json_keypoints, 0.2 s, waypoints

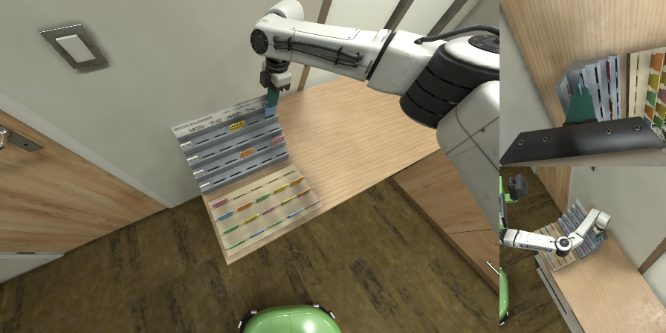R 974 76 186, -1 0 -100, -93 -36 1, 1. Base. Head -4 62. Camera 507 190 596, 47 -4 -88, -8 -100 0
{"arm": {"points": [974.3, 76.4, 305.6, 983.3, 80.3, 185.6, 963.8, 72.7, 185.7]}, "base": [0.0, 0.0, 0.000], "head": [-0.076, 1.081]}

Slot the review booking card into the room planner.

{"arm": {"points": [974.3, 76.5, 296.7, 983.1, 80.1, 176.7, 964.5, 72.9, 176.8]}, "base": [-0.1, 0.0, 0.000], "head": [-0.077, 1.081]}
